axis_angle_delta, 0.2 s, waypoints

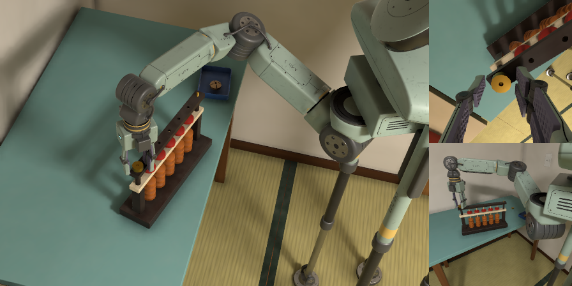R 752 -33 969, 0 0 -100, -97 -25 0, 44. Base. Camera 886 1045 2300, -19 -63 -75, -98 21 7

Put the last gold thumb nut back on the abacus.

position: 0.0 0.0 0.0; gripper: 4.4
